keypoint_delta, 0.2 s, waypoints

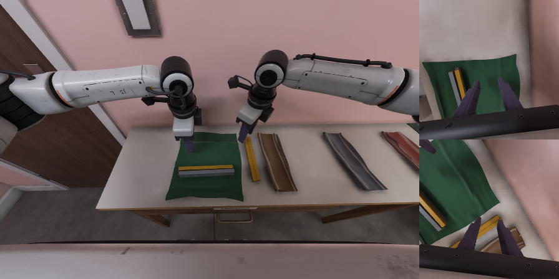R 136 406 338, 0 99 10, 66 -8 75, 41. L -67 403 299, 0 99 10, -2 -10 99, 46. Base. Head 0 52. Camera 1272, 0 79 61, 100 0 0

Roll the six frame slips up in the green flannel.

R503504491496499502508501490 L508502487500501497500499496 B500500500
